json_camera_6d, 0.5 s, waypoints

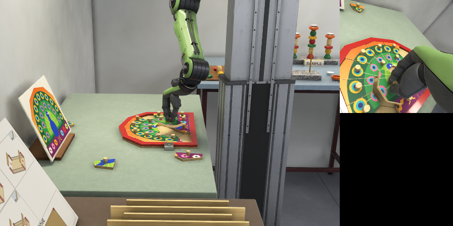R 3 15 1589, -6 94 32, -55 -30 78, 3, tips 15 36 124, 24 53 125, 6 57 125, -11 42 57. Base. Camera 1404, 1 -94 -34
{"arm": {"position": [0.003, 0.015, 1.589], "rotation": [-0.832, 0.127, -0.540, -0.551, -0.303, 0.778], "gripper": 0.003, "thumb": [0.015, 0.036, 0.124], "index": [0.024, 0.053, 0.125], "middle": [0.006, 0.057, 0.125], "ring": [-0.011, 0.042, 0.057]}, "base": [0.000, 0.000, 0.000]}

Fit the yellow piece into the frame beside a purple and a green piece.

{"arm": {"position": [0.005, 0.033, 1.598], "rotation": [-0.855, 0.119, -0.505, -0.514, -0.318, 0.796], "gripper": 0.000, "thumb": [0.015, 0.043, 0.122], "index": [0.023, 0.049, 0.124], "middle": [0.006, 0.053, 0.124], "ring": [-0.011, 0.042, 0.058]}, "base": [0.000, 0.000, 0.000]}
